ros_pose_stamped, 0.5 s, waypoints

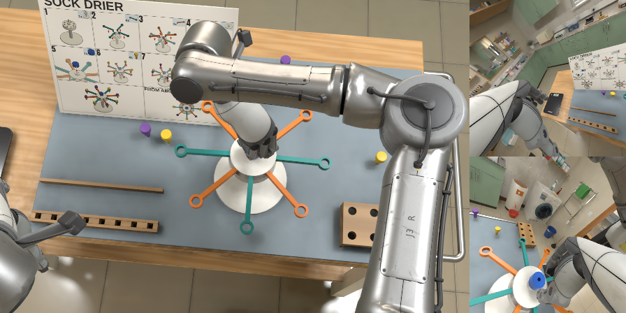R 519 -436 247, 0 2 -100, -100 -6 0, 30, tips 13 19 134, 16 83 136, 7 47 80, -11 44 71. L 559 -49 483, 0 0 -100, -100 0 0, 104, tips 9 10 133, 25 -112 135, 6 -113 135, -11 -113 131. Base. Camera 258 -165 1165, 27 -23 -94, -64 -77 1
right_pose: {position: {x: 0.5194, y: -0.4359, z: 0.2467}, orientation: {x: -0.727, y: 0.687, z: 0.007, w: 0.005}}
right_gripper: {position: 0.0300}
right_thumb: {thumb_x: 0.0134, thumb_y: 0.0189, thumb_z: 0.1338}
right_index: {index_x: 0.0161, index_y: 0.0828, index_z: 0.1356}
right_middle: {middle_x: 0.0070, middle_y: 0.0474, middle_z: 0.0803}
right_ring: {ring_x: -0.0111, ring_y: 0.0439, ring_z: 0.0711}
left_pose: {position: {x: 0.5590, y: -0.0492, z: 0.4827}, orientation: {x: -0.707, y: 0.707, z: 0.002, w: 0.000}}
left_gripper: {position: 0.1037}
left_thumb: {thumb_x: 0.0088, thumb_y: 0.0099, thumb_z: 0.1331}
left_index: {index_x: 0.0249, index_y: -0.1125, index_z: 0.1348}
left_middle: {middle_x: 0.0065, middle_y: -0.1126, middle_z: 0.1353}
left_ring: {ring_x: -0.0114, ring_y: -0.1132, ring_z: 0.1313}
base: {forward: 0.0000, left: 0.0000, turn_left: 0.000}

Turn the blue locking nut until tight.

right_pose: {position: {x: 0.5182, y: -0.4377, z: 0.2430}, orientation: {x: -0.865, y: 0.501, z: 0.003, w: 0.000}}
right_gripper: {position: 0.0296}
right_thumb: {thumb_x: 0.0134, thumb_y: 0.0186, thumb_z: 0.1338}
right_index: {index_x: 0.0161, index_y: 0.0826, index_z: 0.1356}
right_middle: {middle_x: 0.0069, middle_y: 0.0474, middle_z: 0.0804}
right_ring: {ring_x: -0.0112, ring_y: 0.0440, ring_z: 0.0707}
left_pose: {position: {x: 0.5589, y: -0.0492, z: 0.4829}, orientation: {x: -0.707, y: 0.707, z: 0.001, w: 0.000}}
base: {forward: 0.0000, left: -0.0006, turn_left: 0.000}
